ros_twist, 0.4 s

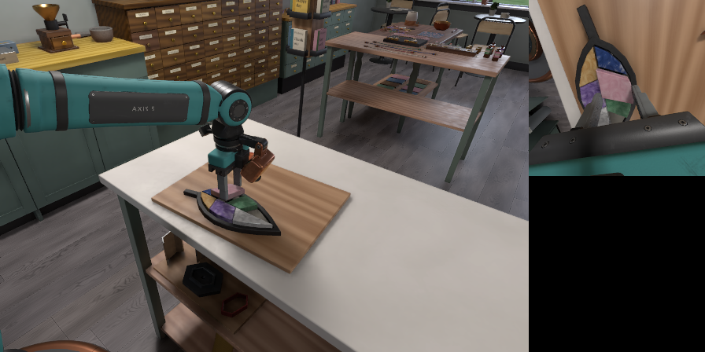R 641 -117 926, 0 0 -100, 97 23 0, 53. Camera 168 -626 1427, 63 54 -56, 66 -75 2

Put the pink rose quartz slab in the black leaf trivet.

twist: {linear: {x: 0.002, y: 0.000, z: -0.031}, angular: {x: 0.00, y: 0.00, z: 0.00}}
gripper: {position: 0.048}
